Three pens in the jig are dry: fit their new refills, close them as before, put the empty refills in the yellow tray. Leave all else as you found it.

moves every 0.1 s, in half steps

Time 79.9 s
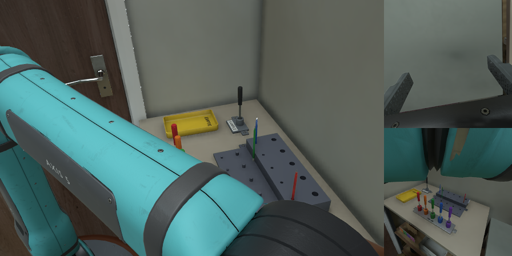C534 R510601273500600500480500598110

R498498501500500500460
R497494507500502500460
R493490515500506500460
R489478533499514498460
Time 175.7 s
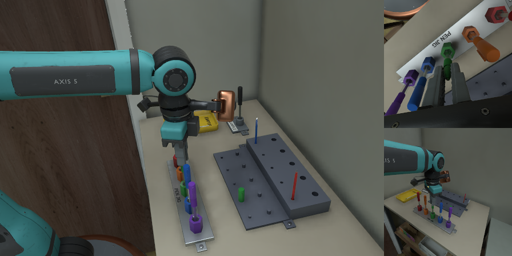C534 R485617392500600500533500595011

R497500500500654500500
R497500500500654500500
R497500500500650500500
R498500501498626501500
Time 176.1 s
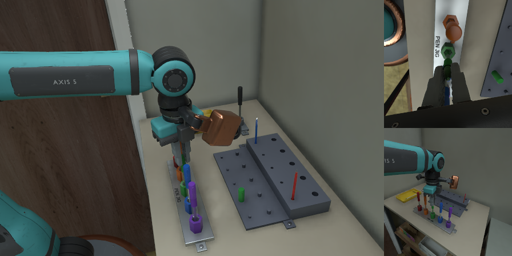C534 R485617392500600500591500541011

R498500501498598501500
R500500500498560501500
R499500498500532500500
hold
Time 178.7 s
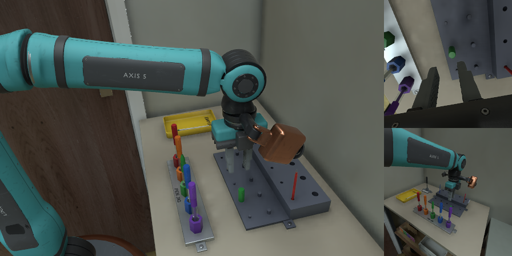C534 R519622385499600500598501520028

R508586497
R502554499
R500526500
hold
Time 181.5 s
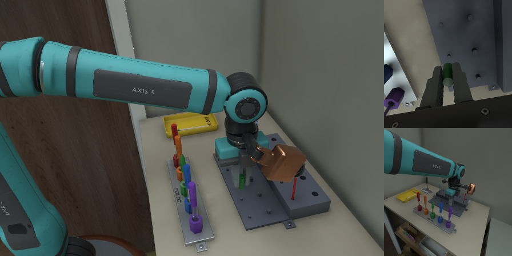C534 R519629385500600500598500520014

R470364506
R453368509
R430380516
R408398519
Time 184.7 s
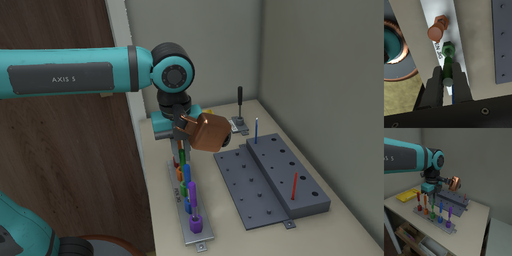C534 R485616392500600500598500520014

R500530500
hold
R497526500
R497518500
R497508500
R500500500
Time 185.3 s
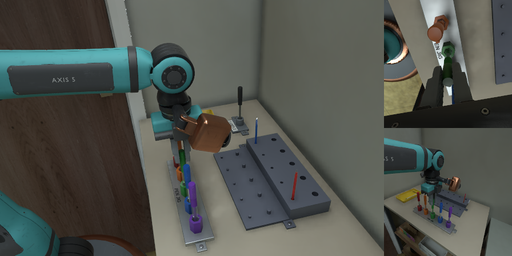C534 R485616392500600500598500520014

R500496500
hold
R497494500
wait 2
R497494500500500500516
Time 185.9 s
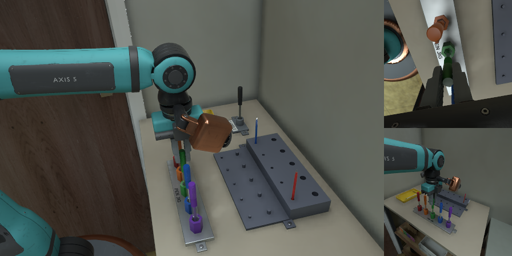C534 R485616392500600500598500520014

hold
hold
hold
hold
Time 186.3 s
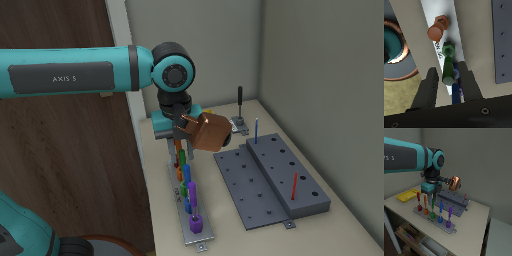C534 R485615392500600500598500520030

hold
R497486500
R499470498
R499446498
R500430490
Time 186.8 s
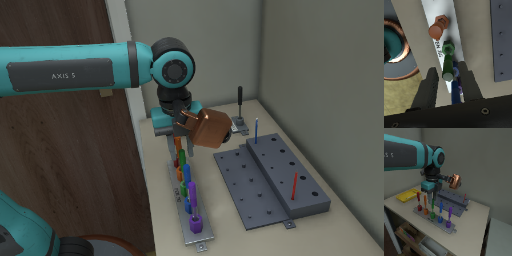C534 R485612392500600500598500520030

R506432464
R511450433
R516482420
R514514424
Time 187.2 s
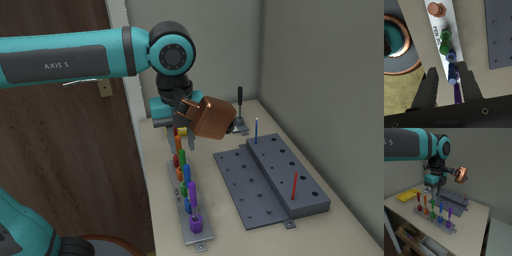C534 R487604385500600500598500520030

R509544447
R504562470
R499564488
R498550497
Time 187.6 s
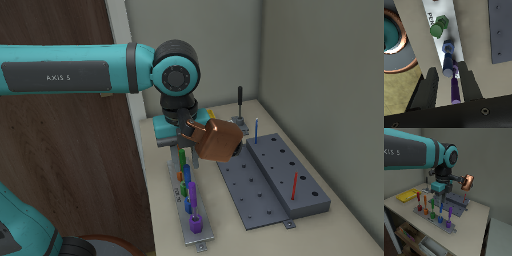C534 R488611378499600500598501520030

R497532500
hold
hold
R497498500500500500479
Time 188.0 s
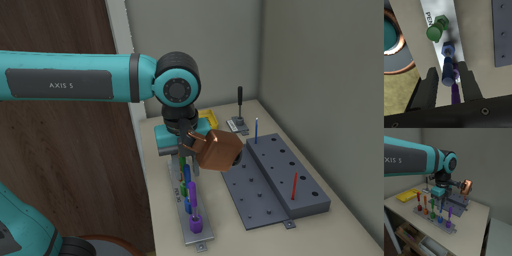C534 R488616378500600500598501520030

hold
hold
R499498498
hold
R497498500500500500495
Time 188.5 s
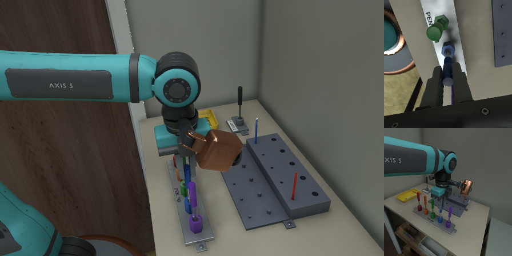C534 R488616378500600500598500520014

hold
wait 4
R497490500
R499480498
R499460498
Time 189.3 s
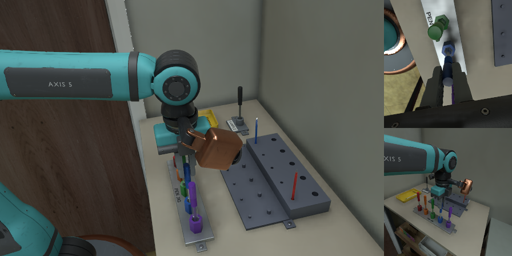C534 R488614378500600500598501520014

R501446502
R510432507
R523426518
R552442539
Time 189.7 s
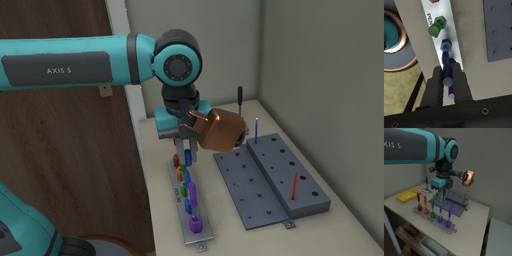C534 R490604380500600500598501520014

R579466559
R601498576
R608526580
R599558574
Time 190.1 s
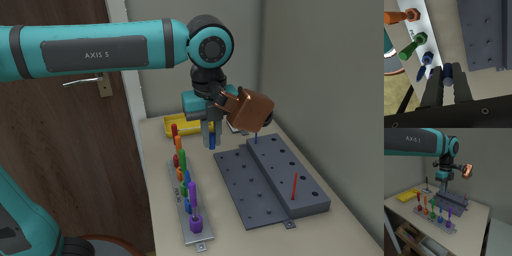C534 R505604391499600499598501520014

R584588563
R562612546
R543628533
R526636519
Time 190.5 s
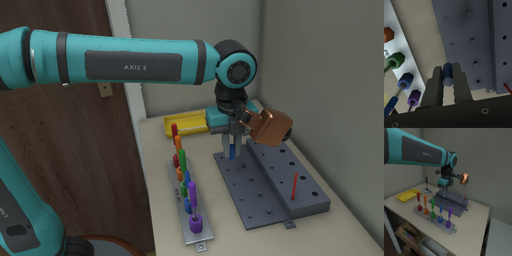C534 R515618398499600499598501520014

R513632511
R503612505
R498586501
R497560500
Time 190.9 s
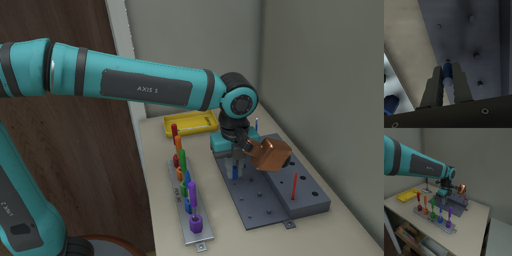C534 R517638399499600500598501520014

R497540500500500500514
R499524498
hold
hold
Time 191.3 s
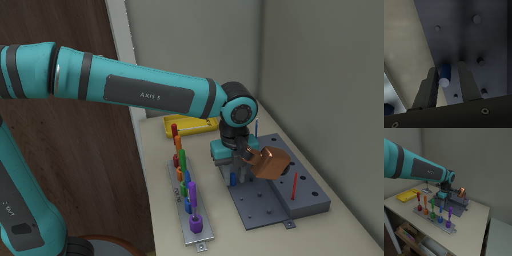C534 R517643399499600500598501520028

R498498501
hold
hold
hold
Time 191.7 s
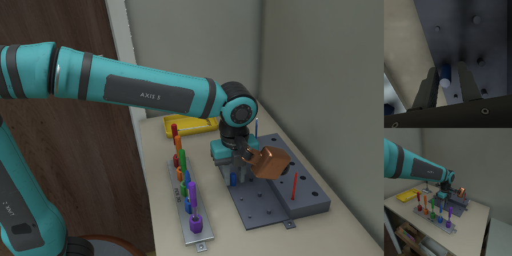C534 R517643399499600500598501520028

hold
hold
hold
hold
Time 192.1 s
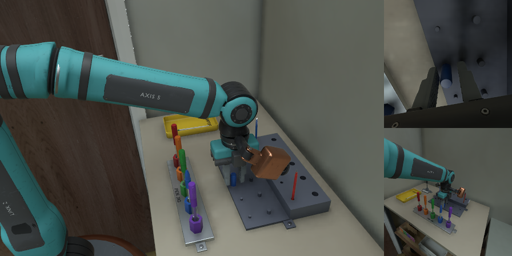C534 R517643399499600500598501520028

hold
hold
hold
hold
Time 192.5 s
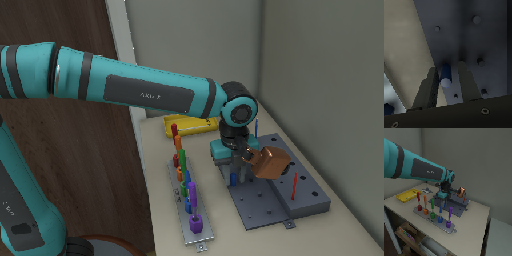C534 R517643399499600500598501520028

hold
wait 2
R499486498
R499468498
R499434498
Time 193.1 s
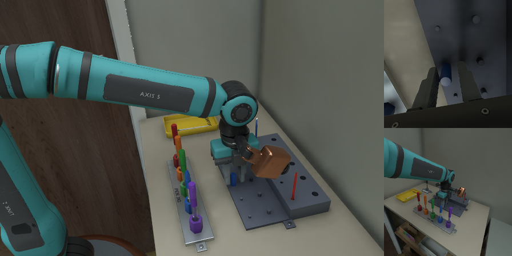C534 R517641399499600500598501520028

R497404500
R492378496
R483366490
R467364477
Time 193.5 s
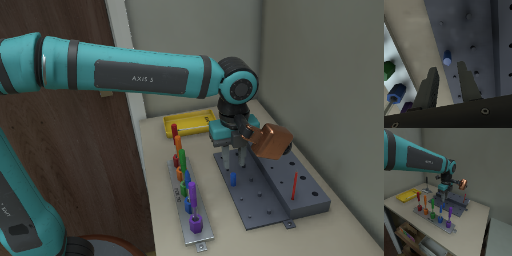C534 R516625398499600500598501520028

R450372464500502500493
R427394449
R409418435
R394448423500502500500
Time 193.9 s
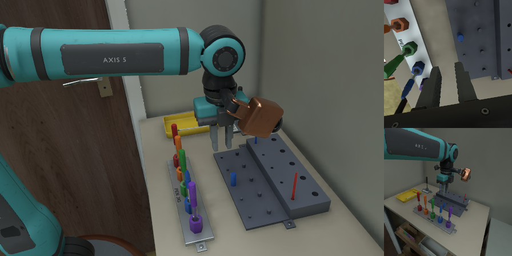C534 R507608392499600500598501519021

R389476420500502500500
R400508429500504500500
R418534443
R448554466
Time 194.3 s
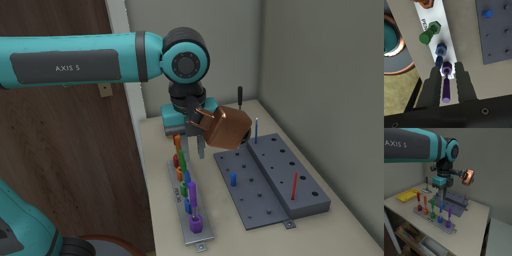C534 R492607381500600501598500518021

R473562483
R490558493
R496546498
hold
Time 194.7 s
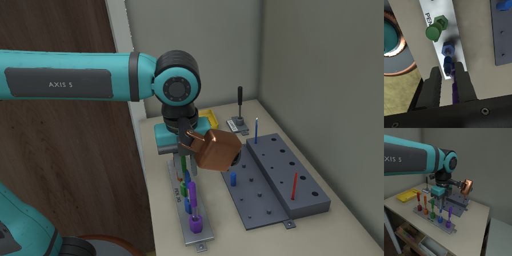C534 R488616378499600500598501517021

R497512500
hold
R497500500499500498487
hold
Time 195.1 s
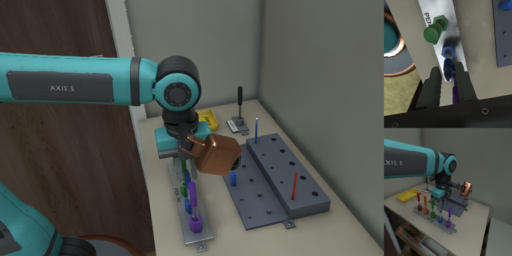C534 R488618378499600500598501517013

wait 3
R499498498500500500497
hold
hold
R500498500500472500500
R498498501500442500500
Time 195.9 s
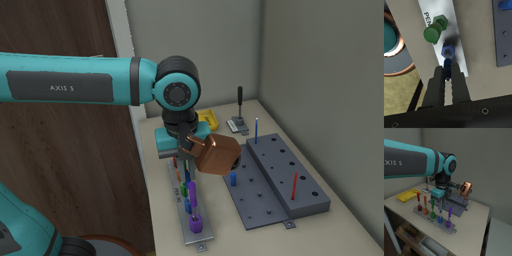C534 R488618378500600500598500519011

R498498501500406500500
R497498500500380500500
R497498500502364499500
R497498500502356499500
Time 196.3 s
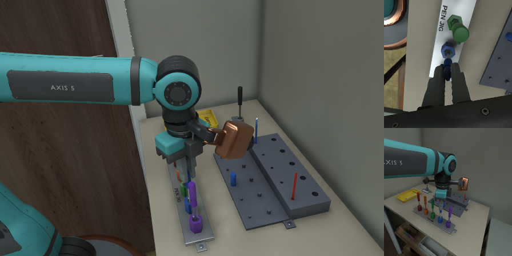C534 R488618378499600499579501561011

R497498500502354499500
R499498498500352500500
R499498498500352500500
R499498498500352500500
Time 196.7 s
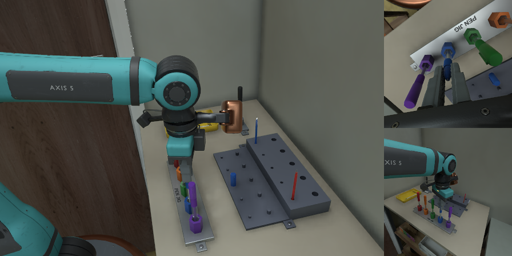C534 R488617378500600499503501600011

R497498500500354500500
R497498500500354500500
R497498500501354502500
R497498500501352502500
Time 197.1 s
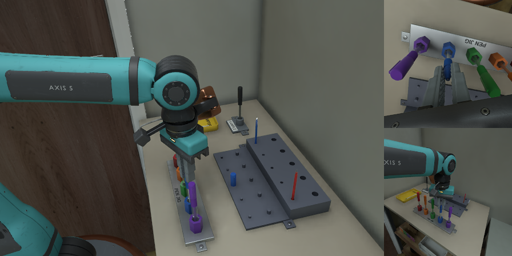C534 R488617378501600499431501573011

R499498498501352502500
R499498498500352500500
R499498498500354500500
R498498501500354500500
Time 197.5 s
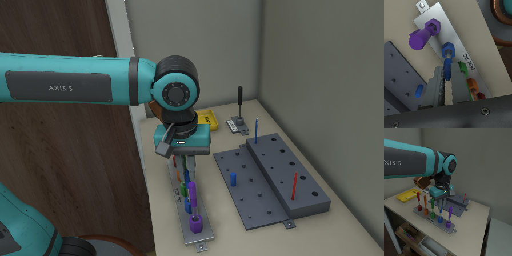C534 R488617378501600500400501502011

R498498501500354500500
R498498501498352501500
R497498500498352501500
R497498500498356501500
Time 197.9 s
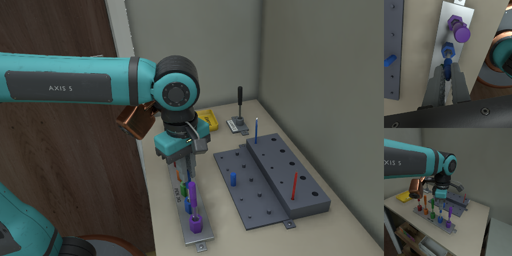C534 R488617378500600500428500430011

R497498500500378500500
R497498500500406500508
R499498498500442500500
hold
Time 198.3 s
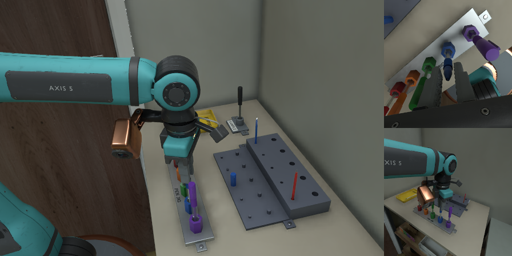C534 R488617378500600501478501402019

hold
hold
hold
hold
R497498500500528500500
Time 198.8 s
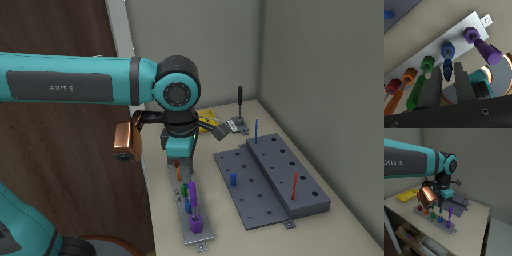C534 R489617378500600500482500402019

R497498500500560500500
R497498500500600500500
R498498501500628500500
R498498501500644500500
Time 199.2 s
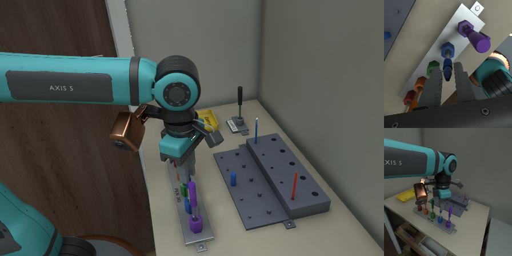C534 R488617378500600500444500417019

R498498501500652500500
R497498500500654500500
R497498500500654500500
R497498500500654500500
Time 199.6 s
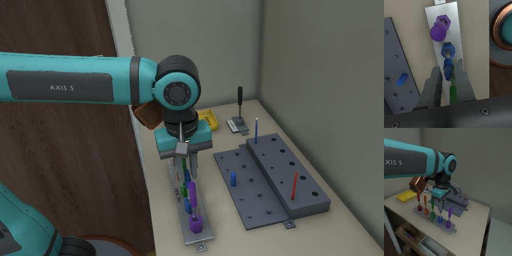C534 R488617378500600500401500484019

R499498498502654499500
R499498498500656497500
R497498500499656498500
R497498500499656498500
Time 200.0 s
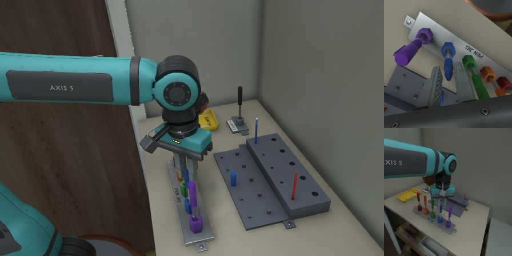C534 R489617378500600500422500562019

R497498500500654500500
R497498500500654500500
R497498500500654500500
R498498501499654498500
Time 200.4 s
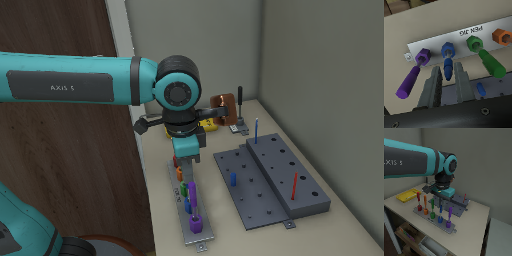C534 R488617378499600500493500600019

R498498501499654498500
R497498500499656498500
R497498500499656498500
R497498500500656500500
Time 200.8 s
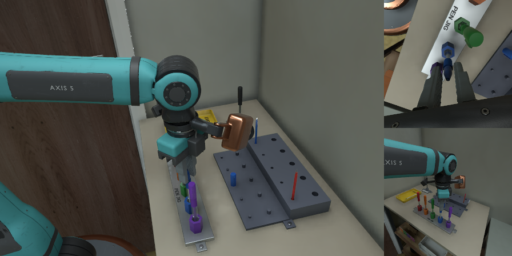C534 R488617378500600500569500572019

R497498500500654500500
R498498501500654500500
R499498498498654501500
R500498500498654501500
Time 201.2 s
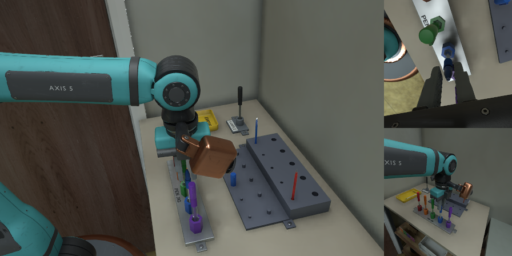C534 R488617378500600500600500498019

R499498498498654501500
R498498501500656500500
R497498500500652500500
R497498500500630500500
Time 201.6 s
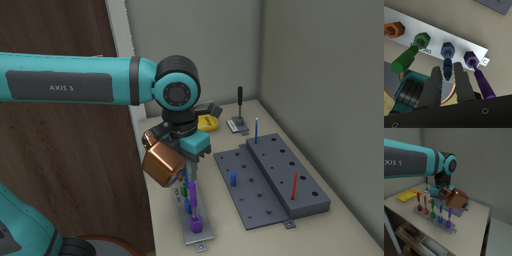C534 R488617378500600500566500425019

R497498500500600500500
R497498500500560500500
hold
hold
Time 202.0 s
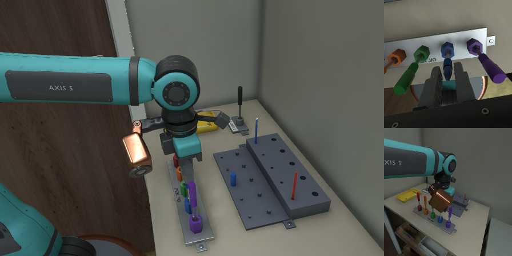C534 R488617378500600500528500404019

R500498500501504502490
hold
hold
R497498500
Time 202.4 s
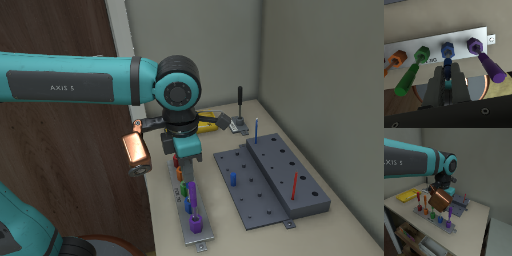C534 R489617378499600500526500403011

hold
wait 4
R496498501
hold
hold
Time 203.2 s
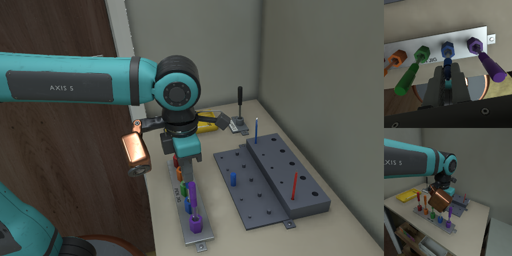C534 R488617378500600500526500403011

R498498501500470500500
R498498501500440500500
R498498501500400500500
R497498500500374500500
